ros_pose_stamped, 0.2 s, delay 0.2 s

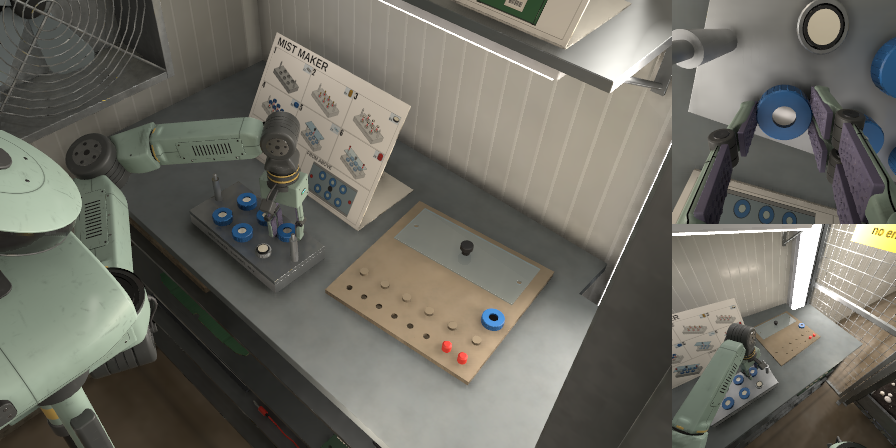R 650 55 64, 0 0 -100, -38 93 0, 42. Camera 33 -721 1074, 49 50 -71, 71 -70 0
pose: {position: {x: 0.6497, y: 0.0552, z: 0.0638}, orientation: {x: 0.193, y: -0.981, z: -0.001, w: 0.000}}
gripper: {position: 0.0423}

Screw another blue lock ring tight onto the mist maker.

pose: {position: {x: 0.6497, y: 0.0553, z: 0.0649}, orientation: {x: -0.148, y: -0.989, z: -0.001, w: 0.000}}
gripper: {position: 0.0525}
